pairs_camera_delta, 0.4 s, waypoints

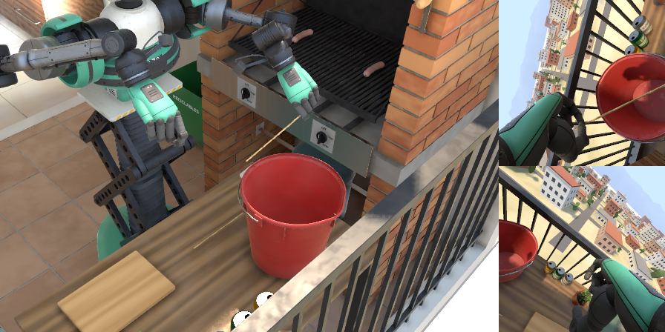R -179 -58 1191, -3 74 67, 72 48 -50, 34, tips 15 13 110, 16 81 111, 6 43 74, -10 40 66, -22 39 60. L 143 -132 1422, 40 57 72, -31 -66 69, 0, tips 18 -40 106, 19 -53 108, 6 -44 64, -10 -42 57, -22 -41 52. Camera 2017, 3 -75 -66

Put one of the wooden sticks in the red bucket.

R: position x=+0 y=+1 z=+0 thumb thumb_x=+1 thumb_y=+0 thumb_z=+0 index index_x=-1 index_y=+1 index_z=+0 middle middle_x=+0 middle_y=+0 middle_z=+1 ring ring_x=+0 ring_y=+0 ring_z=+0 little little_x=+0 little_y=+0 little_z=-1 | L: position x=+14 y=+33 z=-20 rotation rx=+4.2 ry=+4.0 rz=-0.6 thumb thumb_x=+0 thumb_y=-2 thumb_z=-2 index index_x=+1 index_y=+4 index_z=-2 middle middle_x=+0 middle_y=+0 middle_z=+0 ring ring_x=+0 ring_y=+0 ring_z=+0 little little_x=+1 little_y=+0 little_z=+0
